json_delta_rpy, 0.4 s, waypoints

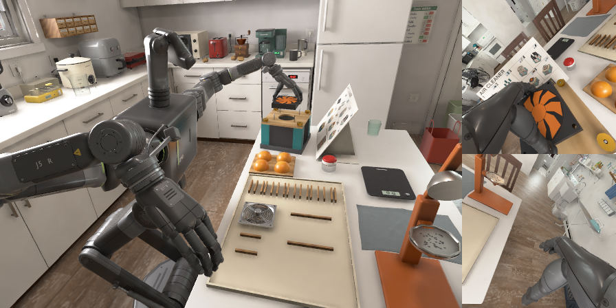R 275 -455 1068, 0 0 -100, 94 -35 0, 96, tips 15 -12 123, 21 106 124, 4 106 125, -13 107 122, -28 104 102. L 409 614 990, -1 -1 -100, -97 24 0, 96, tips 15 19 120, 21 -113 120, 4 -111 124, -12 -111 119, -28 -103 103. Base. Camera 444 -799 1452, -21 86 -47, 98 20 -6

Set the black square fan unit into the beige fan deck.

{"right": {"position": {"x": -0.1, "y": 0.2, "z": 0.1}}, "left": {"position": {"x": 0.0, "y": 12.3, "z": -17.7}, "rotation": {"roll": 0.4, "pitch": -0.1, "yaw": 0.3}, "thumb": {"thumb_x": -2.7, "thumb_y": -13.3, "thumb_z": 3.0}, "index": {"index_x": -0.9, "index_y": 14.0, "index_z": 4.7}, "middle": {"middle_x": 0.6, "middle_y": 11.0, "middle_z": 2.1}, "ring": {"ring_x": 0.4, "ring_y": 7.3, "ring_z": 2.0}, "little": {"little_x": 0.0, "little_y": -0.6, "little_z": -0.1}}}
